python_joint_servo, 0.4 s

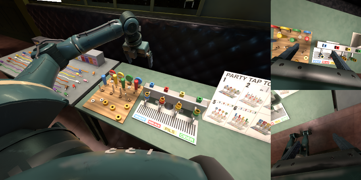R joints 9 111 13 121 -61 97 -147, 309 -368 385, 0 0 -100, 0 -100 0, 110. L joints 77 55 -64 98 74 -89 43, 542 286 282, 34 -6 -94, 4 -100 8, 110. Torso joints 435. Base. Head 32 45. Camera 99 43 586, 60 37 -71, 52 -85 0
right.servo_j([0.153, 1.939, 0.220, 2.109, -1.060, 1.688, -2.560])
right.gripper.move(0.110)
left.servo_j([1.346, 0.958, -1.117, 1.716, 1.298, -1.549, 0.750])
left.gripper.move(0.110)
torso.move(0.435)
base.move(0.000, 0.000, 0.000)
head.move(0.551, 0.786)

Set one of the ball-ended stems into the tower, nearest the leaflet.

left.servo_j([1.264, 1.042, -1.063, 1.594, 1.381, -1.749, 0.589])
head.move(0.550, 0.786)
